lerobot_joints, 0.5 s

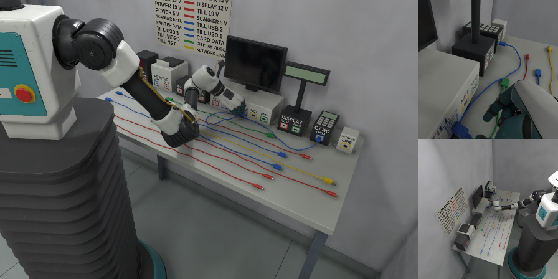R joints 5 33 90 -13 -90 128, 409 -573 74, 44 -25 -86, -50 -87 0, 10, tips 15 29 124, 16 65 126, 6 44 74, -10 40 64, -21 40 59. Torso joints 433. Base. Camera -674 -466 695, 81 1 -59, 3 -100 3
{"j1.pos": 5.1, "j2.pos": 33.5, "j3.pos": 89.7, "j4.pos": -12.9, "j5.pos": -90.3, "j6.pos": 127.9, "grip.pos": 11, "thumb_x.pos": 15.2, "thumb_y.pos": 29.2, "thumb_z.pos": 123.7, "index_x.pos": 15.5, "index_y.pos": 64.9, "index_z.pos": 125.9, "middle_x.pos": 6.3, "middle_y.pos": 43.6, "middle_z.pos": 73.6, "ring_x.pos": -9.7, "ring_y.pos": 40.0, "ring_z.pos": 64.5, "little_x.pos": -21.1, "little_y.pos": 39.6, "little_z.pos": 58.6, "t1.pos": 432.6, "forward.pos": 0.0, "left.pos": 0.0, "turn_left.pos": 0.0}

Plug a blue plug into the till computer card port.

{"j1.pos": 5.6, "j2.pos": 33.7, "j3.pos": 89.1, "j4.pos": -12.7, "j5.pos": -90.6, "j6.pos": 128.0, "grip.pos": 11, "thumb_x.pos": 15.2, "thumb_y.pos": 28.9, "thumb_z.pos": 124.7, "index_x.pos": 15.4, "index_y.pos": 65.3, "index_z.pos": 125.1, "middle_x.pos": 6.3, "middle_y.pos": 43.5, "middle_z.pos": 74.4, "ring_x.pos": -9.6, "ring_y.pos": 40.0, "ring_z.pos": 65.7, "little_x.pos": -21.0, "little_y.pos": 39.5, "little_z.pos": 59.7, "t1.pos": 432.6, "forward.pos": 0.0, "left.pos": 0.0, "turn_left.pos": 0.0}
